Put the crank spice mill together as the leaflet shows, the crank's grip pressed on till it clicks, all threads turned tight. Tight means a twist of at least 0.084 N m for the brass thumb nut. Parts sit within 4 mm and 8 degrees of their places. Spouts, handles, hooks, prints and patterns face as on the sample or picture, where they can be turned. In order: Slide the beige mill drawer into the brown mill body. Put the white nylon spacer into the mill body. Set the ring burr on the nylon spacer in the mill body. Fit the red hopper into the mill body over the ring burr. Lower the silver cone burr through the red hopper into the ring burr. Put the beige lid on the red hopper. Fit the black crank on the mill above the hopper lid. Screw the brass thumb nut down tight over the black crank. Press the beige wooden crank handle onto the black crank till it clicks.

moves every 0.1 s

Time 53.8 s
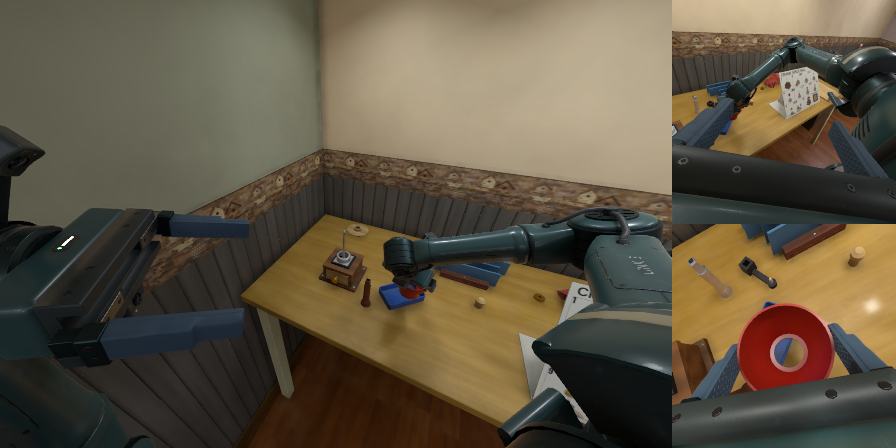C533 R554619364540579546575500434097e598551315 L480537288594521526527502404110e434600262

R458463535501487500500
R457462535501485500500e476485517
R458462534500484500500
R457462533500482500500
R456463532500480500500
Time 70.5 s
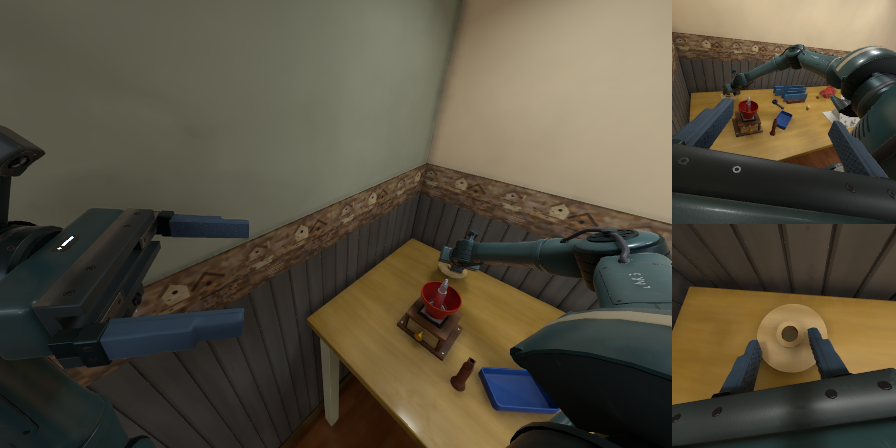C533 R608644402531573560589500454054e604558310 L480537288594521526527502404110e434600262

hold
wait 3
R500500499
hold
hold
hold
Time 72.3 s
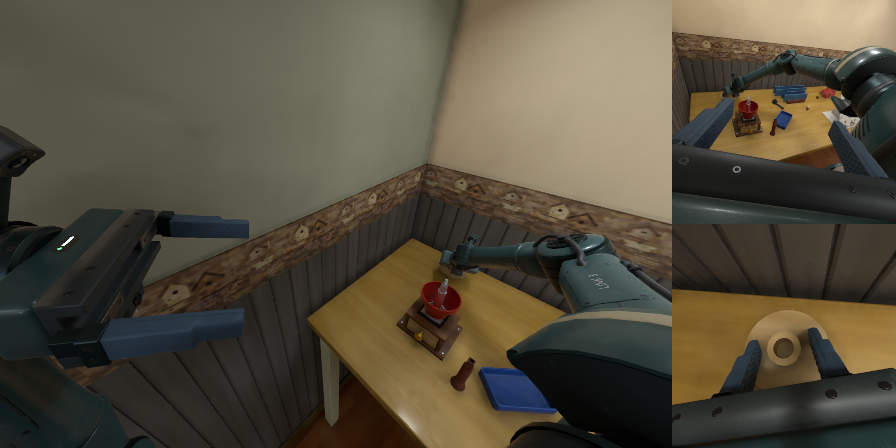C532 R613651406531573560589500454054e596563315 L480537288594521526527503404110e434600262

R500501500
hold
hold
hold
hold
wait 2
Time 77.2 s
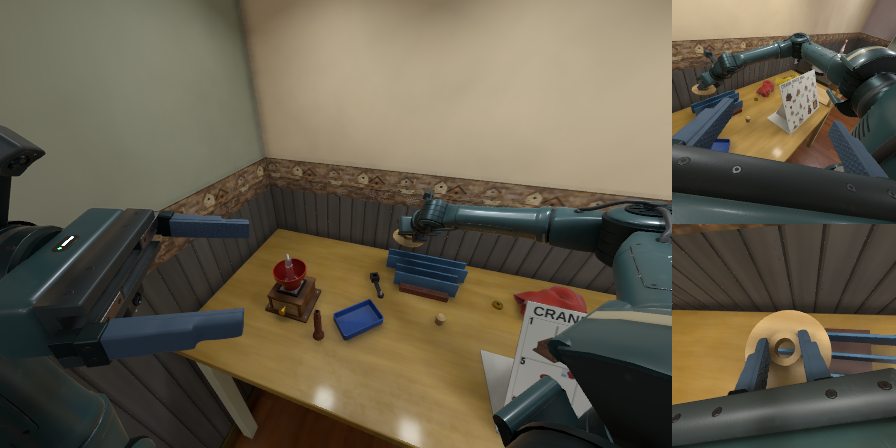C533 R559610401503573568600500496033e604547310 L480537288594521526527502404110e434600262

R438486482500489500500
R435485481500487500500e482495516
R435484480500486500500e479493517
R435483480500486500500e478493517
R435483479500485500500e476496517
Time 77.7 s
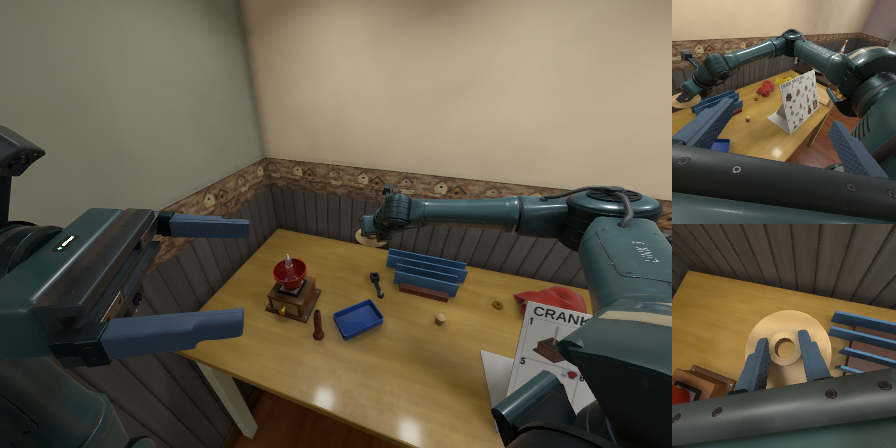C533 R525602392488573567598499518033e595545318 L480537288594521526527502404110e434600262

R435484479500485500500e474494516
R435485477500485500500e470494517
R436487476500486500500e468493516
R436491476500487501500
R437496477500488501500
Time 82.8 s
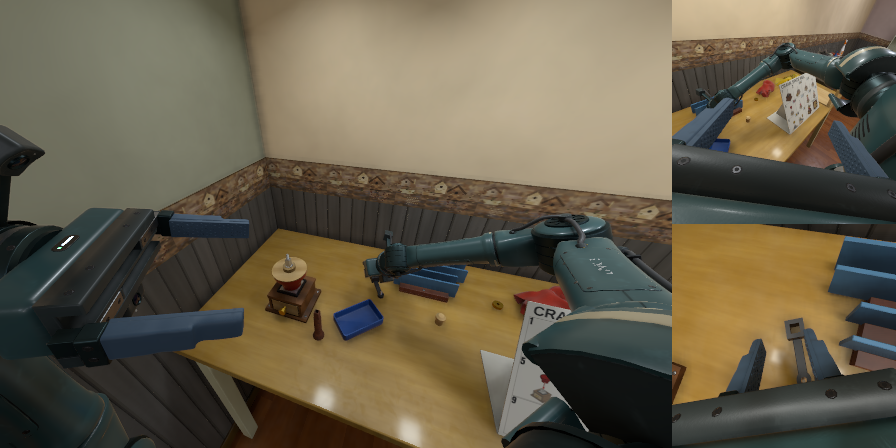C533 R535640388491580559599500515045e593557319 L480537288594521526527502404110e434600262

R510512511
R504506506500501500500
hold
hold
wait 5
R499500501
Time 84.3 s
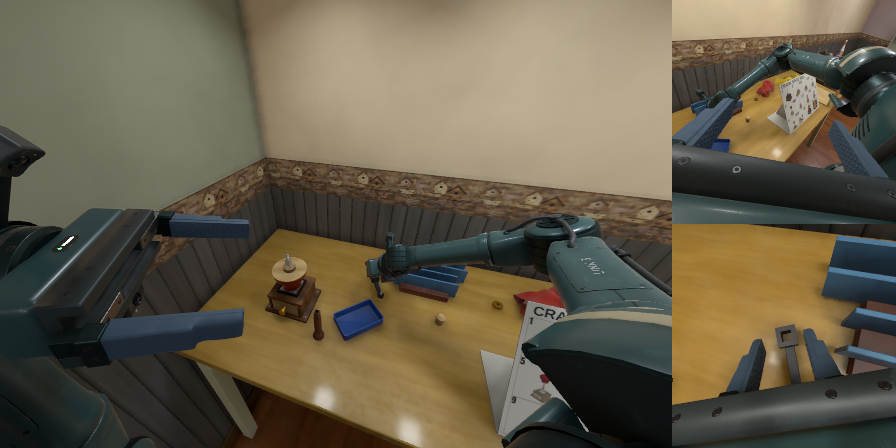C532 R536644391492580559599500513045e590558320 L480537288594521526527503404110e434600262

R499518509
R498516510
R499512509
R500508506
R499504503
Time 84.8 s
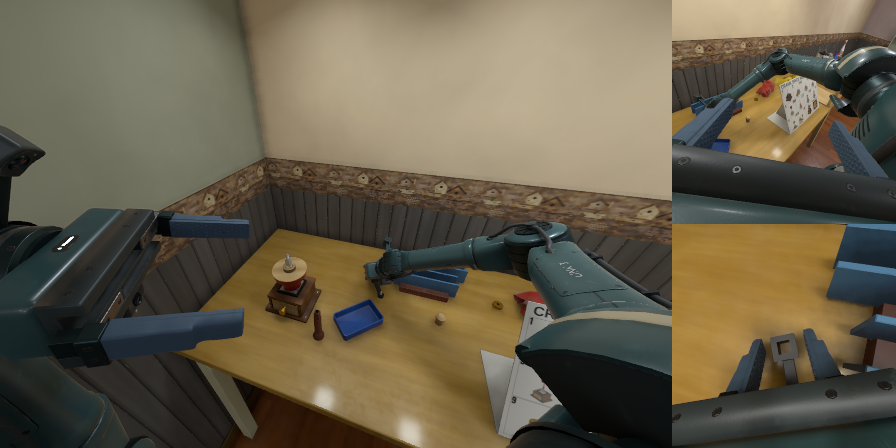C533 R536651395492580559599500513045e585562322 L480537288594521526527502404110e434600262

hold
hold
R501500500500500500470
R501501500
hold
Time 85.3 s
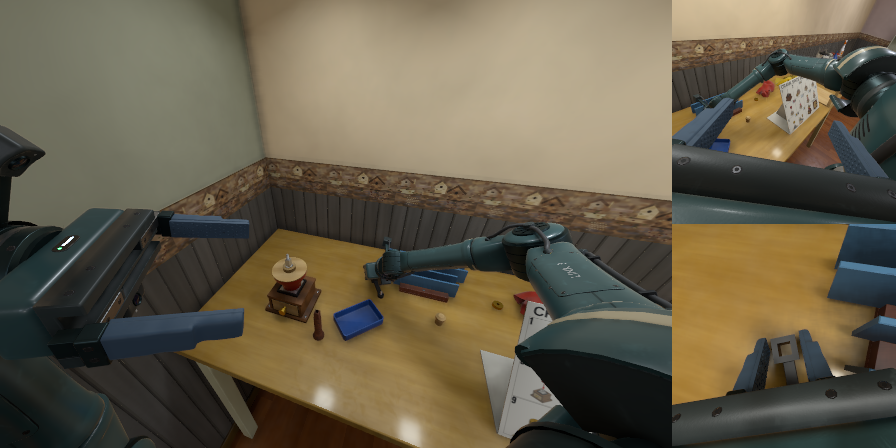C533 R536651395492580559599500513030e585562322 L480537288594521526527502404110e434600262

hold
hold
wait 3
R497494500500499500500
R493485500500496500500
R484473499500492500500
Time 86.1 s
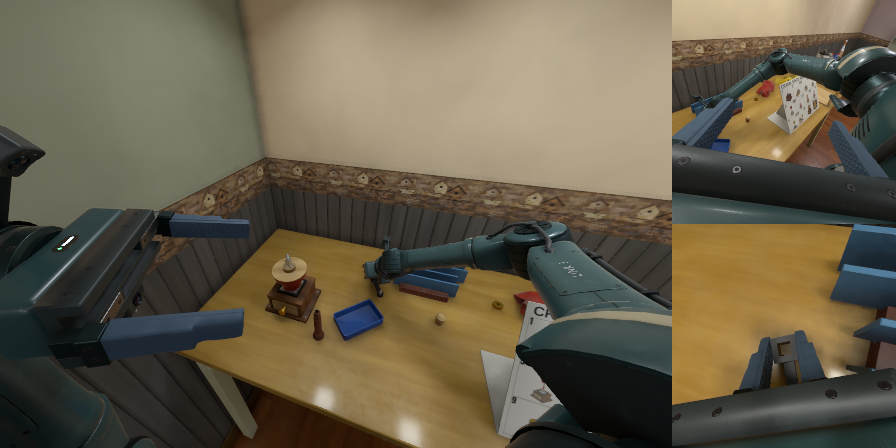C533 R535649395491580559599500515026e586561322 L480537288594521526527502404110e434600262

R475463496500488500500e503479503
R464455494500485500500e501475504
R459452493500482500500e499475504
R455451490500478500500e497477504
R454451488500475500500e494476505
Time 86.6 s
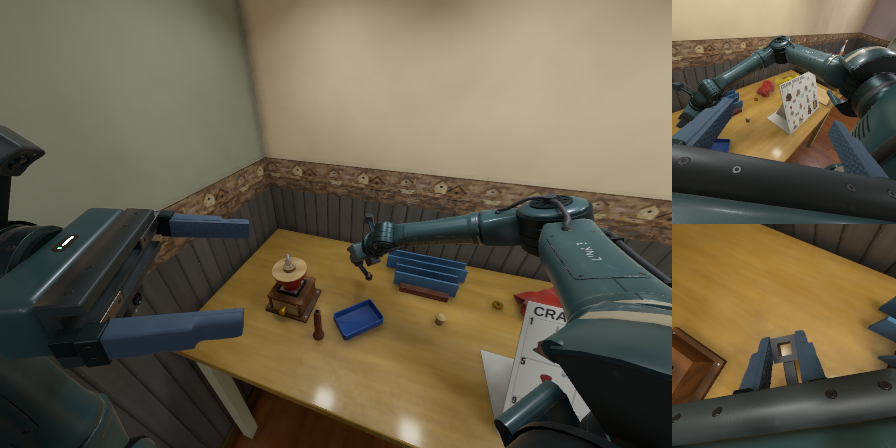C533 R516627392474580554590500543026e586550324 L480537288594521526526502404110e434600262

R455453484500472499500
R454453481500469499500
R454454478500467500500
R454458477500468500500
R451465476500473500500
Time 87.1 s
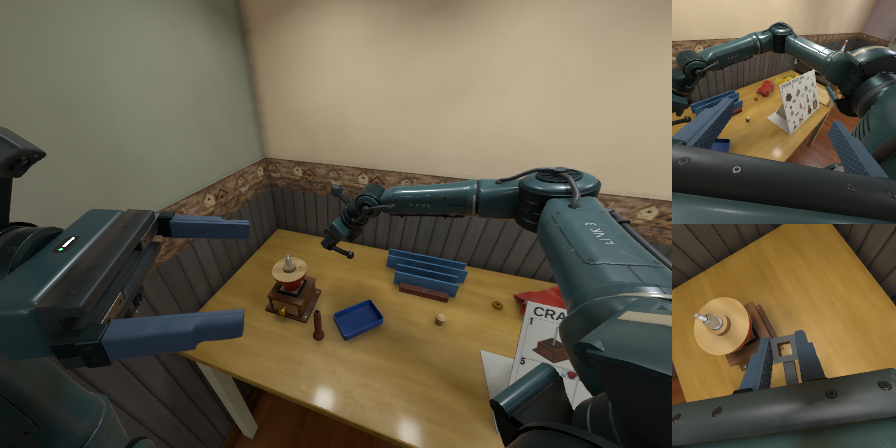C533 R492603382451581532555500584026e581540326 L480538288594521526527502404110e434600262

R447475475500478500500
R450488478500485500500
R457498483500491500500e470497508
R469503488500496501500
R480503493500498501500
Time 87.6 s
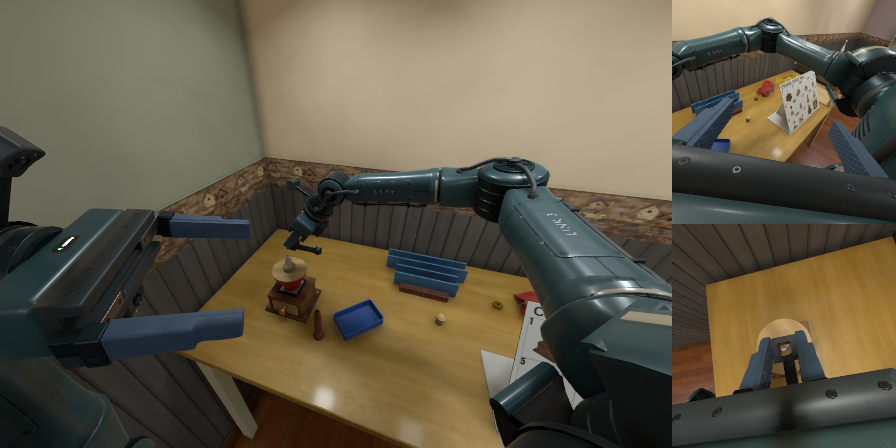C533 R469597372444581519532500595026e567539331 L480537288594521526527502404110e434600262

R492502497
R498501499
hold
hold
R498506499
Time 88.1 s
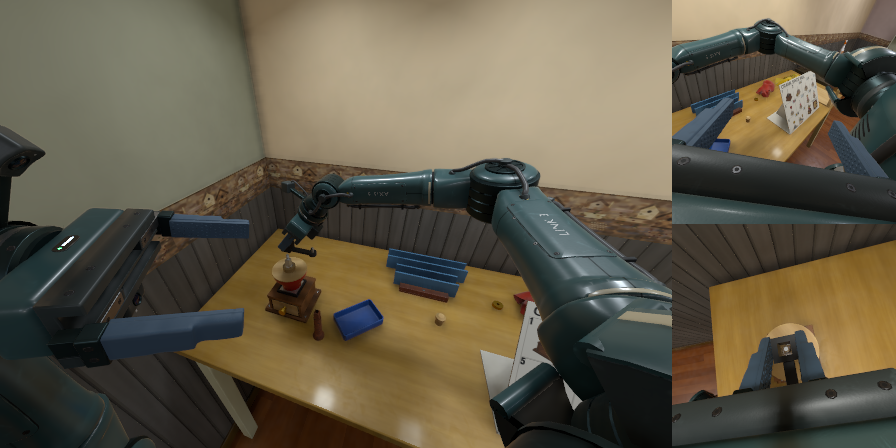C533 R466598372443580519532500595026e565539331 L480537288594521526527502404110e434600262

R497512498
R497514499
R499511500
R500511500
R500512500
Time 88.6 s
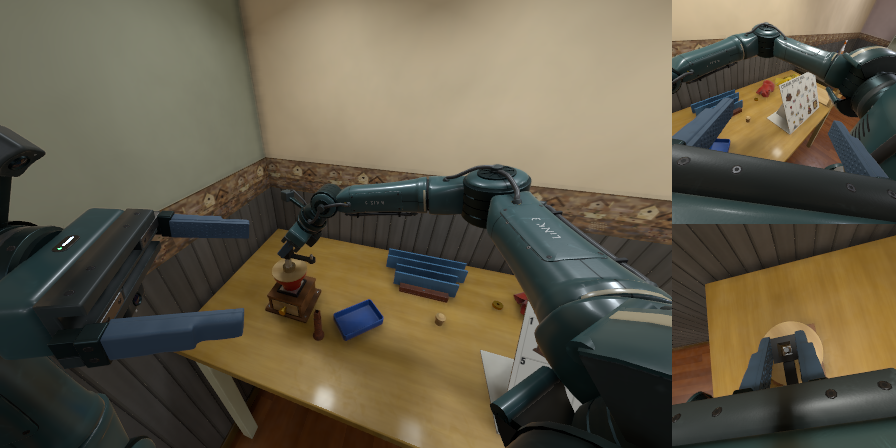C533 R465604371443580519532500595026e563542332 L480537288594521526527502404110e434600262

R500513500
R500513500
R501512500
R500511500
R500508500
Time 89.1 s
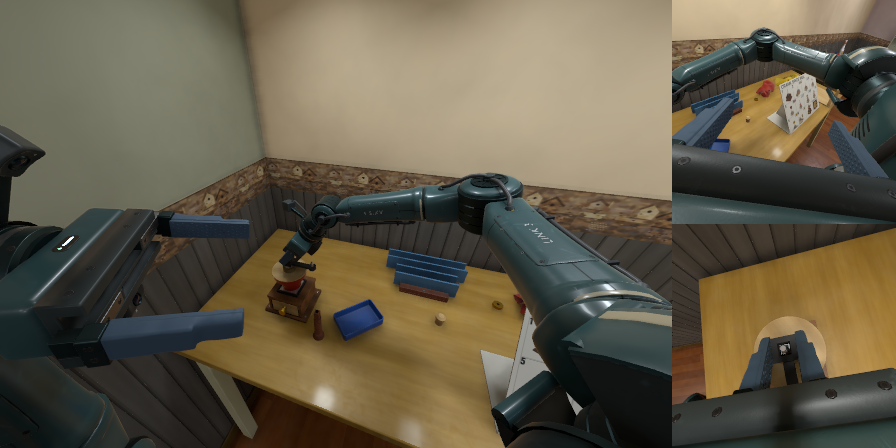C533 R465610371443580519532500595026e563545332 L480537288594521526527502404110e434600262

R500507499
hold
hold
hold
R500501500500500500512
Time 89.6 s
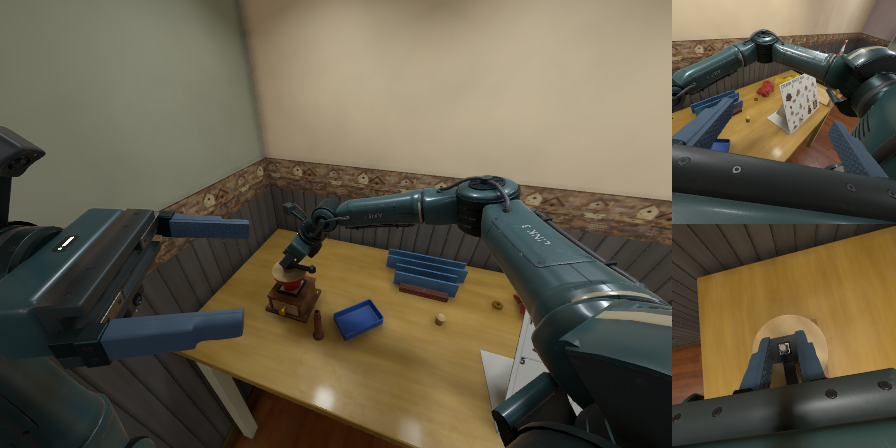C532 R465612371443580519532500595026e562546332 L480537288594521526527503404110e434600262

hold
hold
hold
R501499500
R506492499
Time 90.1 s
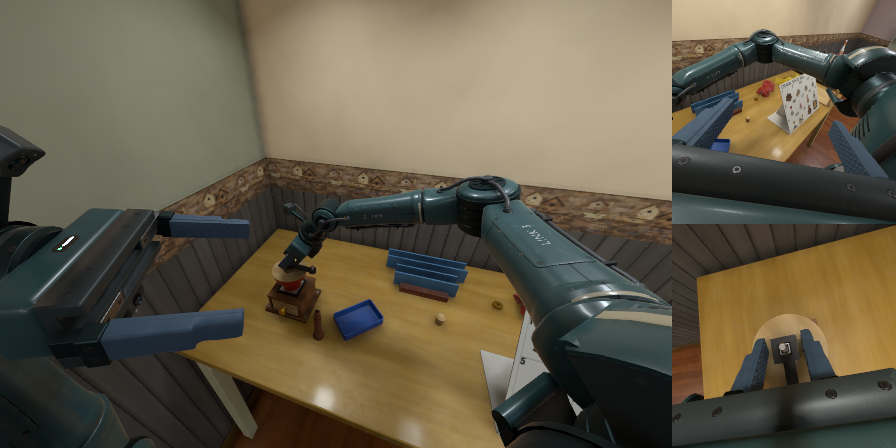C533 R466612371443580519532500595038e563546332 L480537288594521526527502404110e434600262

R514483497501500499500
R528476497504500496500
R541474499507501492500e531474491
R554481505508501488500
R562490511508501485500
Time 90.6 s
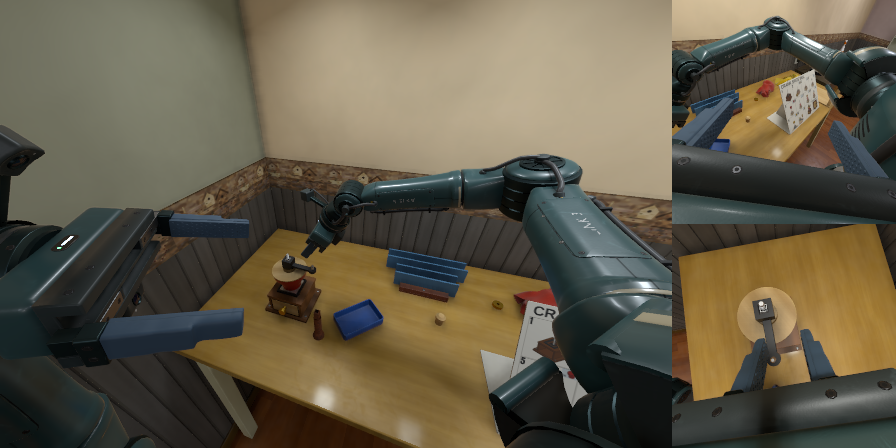C532 R486601371454585527532487594038e576537328 L480537288594521526526503404110e434600262

R566499515507501483500
R566503517506500482507
R566508518503499481500e521496489
R565511517500499482500e518498490
R566513516498499484500e517500490
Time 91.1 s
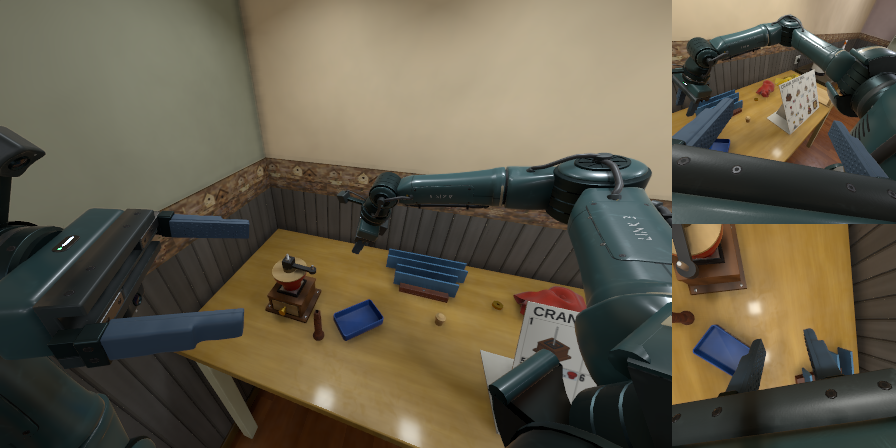C533 R520604380482593532524472593045e589535321 L480537288594521526527502404110e434600262

R564514514496498486500e515502491
R564515513495498487500
R563516510493498489500
R563518506492497491500
R562518503493497493500
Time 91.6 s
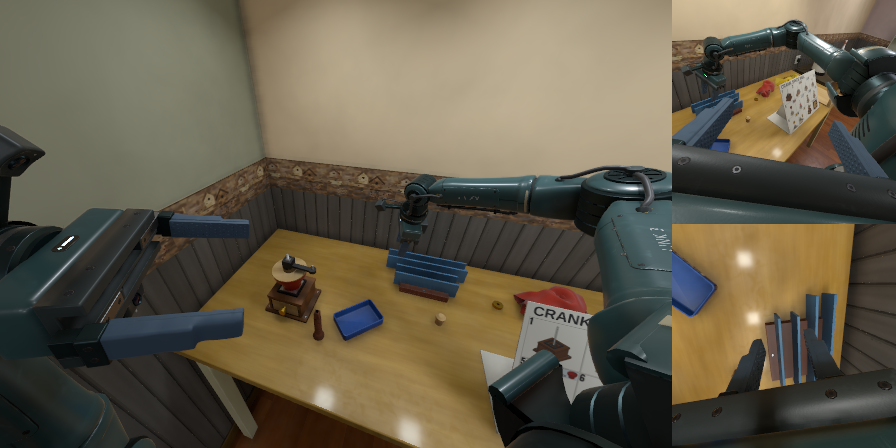C533 R553612384499598521514479597045e597537316 L480537288594521526527502404110e434600262

R561520499493497495500
R562521496493498496500
R560522493493498498500
R559522491494498499500
R559523488495498500500e513507487
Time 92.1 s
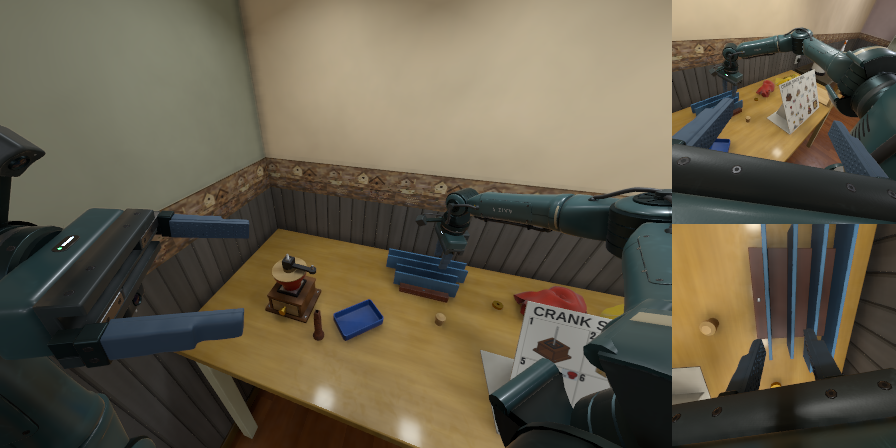C533 R585624381503600509510491599045e605543310 L480537288594521526527502404110e434600262

R557524486496498500500e512506486
R556525484497498500500e511507488
R555526483497498500500
R554527482497499501500
R552527482497499501500
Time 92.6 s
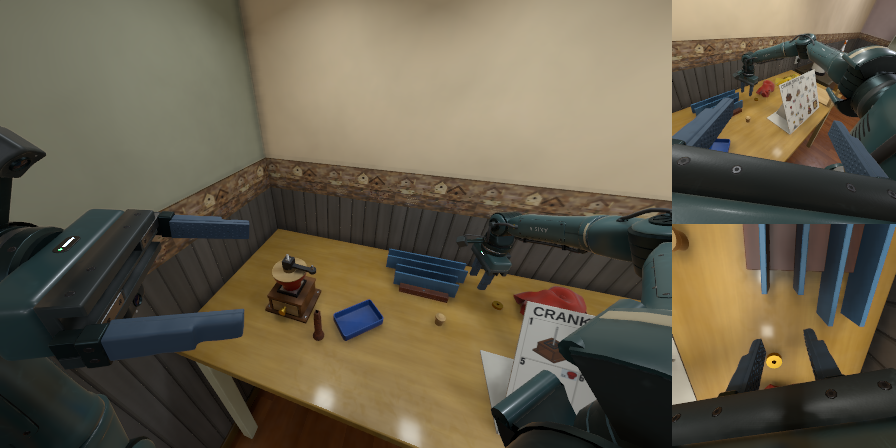C533 R615638372501600503507497600045e610547304 L480538288594521526527502404110e434600262

R546525483498499501500
R536521486499499501500
R525517490499499500500
R515512494499499500500
R506506498
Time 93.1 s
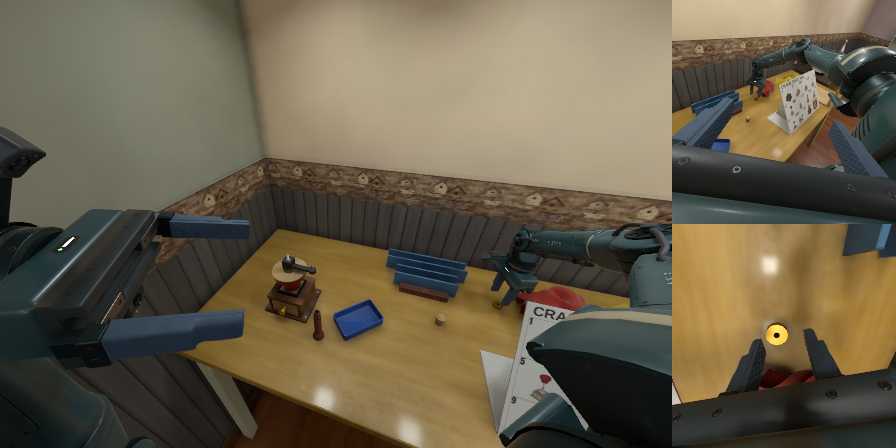C533 R629646366500600500505500600045e610552305 L480538288594521526527502404110e434600262

hold
hold
R499505496500501500500
R499511492500502500500
R500515493
R500516497
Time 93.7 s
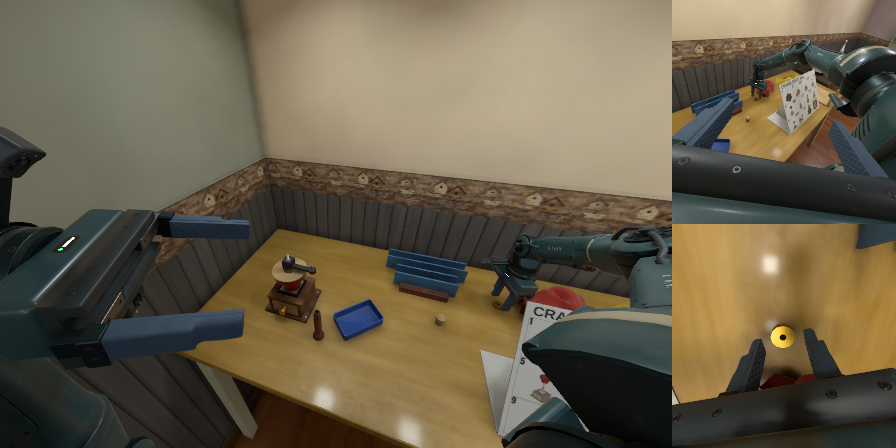C532 R629650363500600500507500600045e610553304 L480538288594521526527502404110e434600262

R500514500
R500509500
R500504500
hold
hold
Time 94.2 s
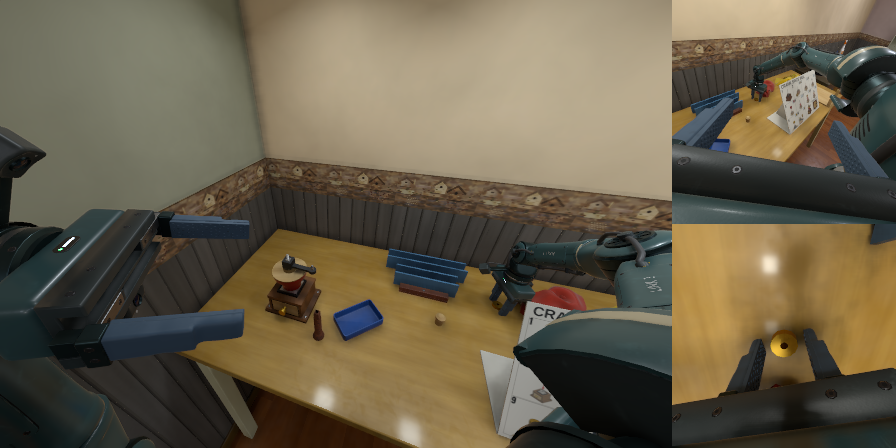C532 R629655363500600501507499600045e608556306 L480538288594521526527502404110e434600262

R500500500499500500471
hold
R500501500500500500500
hold
hold
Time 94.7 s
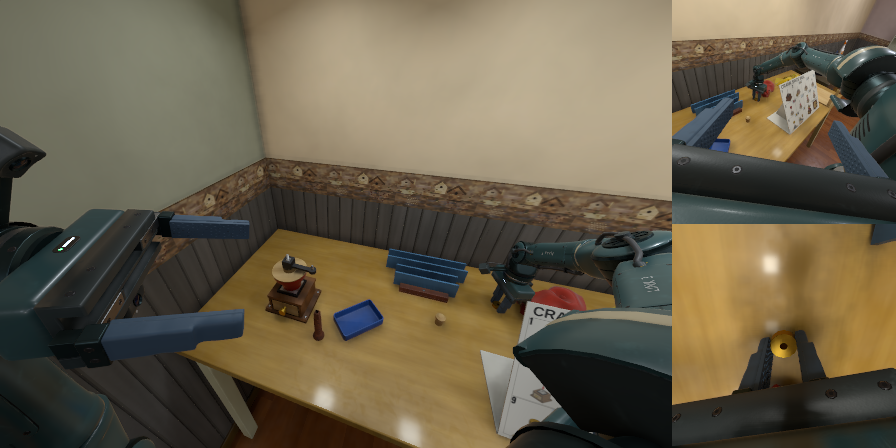C532 R629655363500600500507500600027e608556306 L480538288594521526527502404110e434600262

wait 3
R498495501500498500500
R493488503500495500500
R482479508500490500500
R471471512500486500500
R459466516500483500500
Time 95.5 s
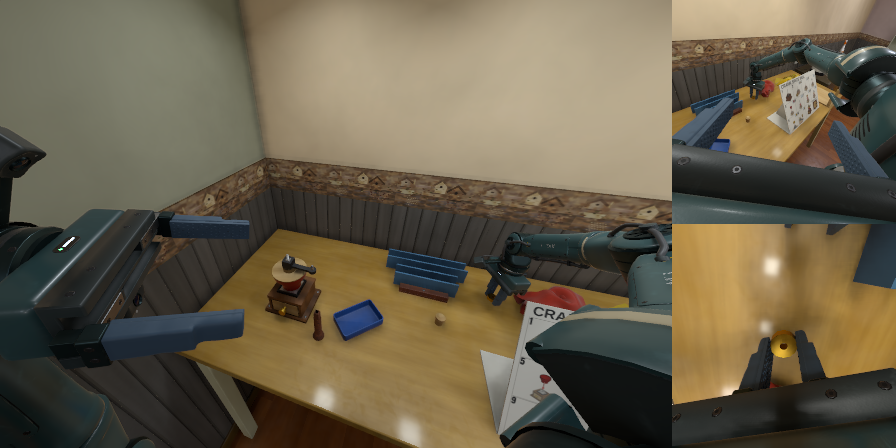C533 R624649366500600500497500600027e610551304 L480538288594521526527502404110e434600262

R452463517500482500500
R447463516500481500500
R445464515500480500500
R445467513500480500500
R443468513500480500500
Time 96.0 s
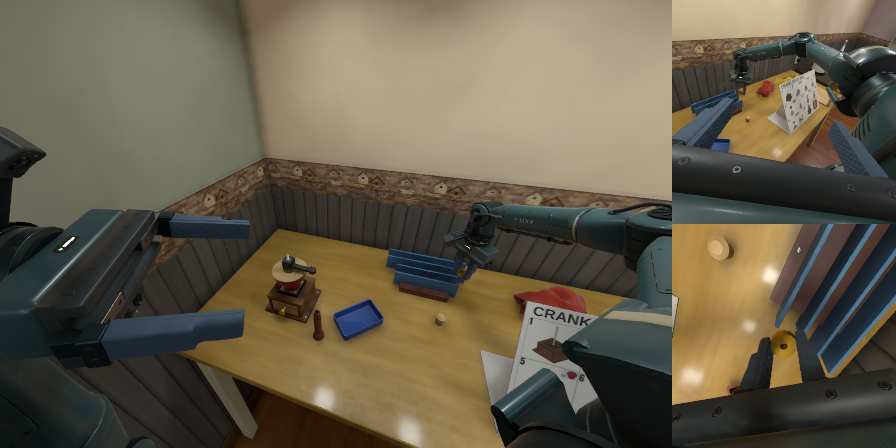C533 R595628375500600500460500592027e609545306 L480538288594521526527502404110e434600262

R443470511500480500500
R442472509500479500500
R441473507500478500500e478488520
R439474506500476500500
R438475504500476500500
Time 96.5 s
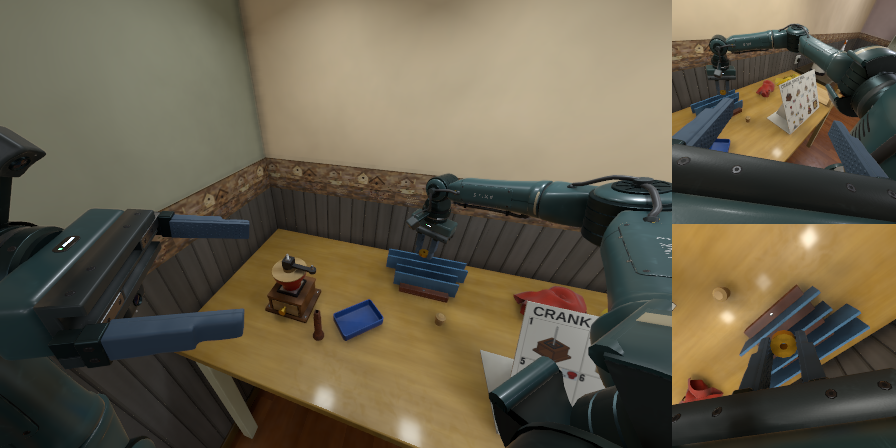C533 R564613380500600501428500569027e599540315 L480537288594521526527502404110e434600262

R439478502499476500500
R437479501500474500500
R437480499500473500500
R437482497500472500500e463491517
R436484496500471501500e459489516
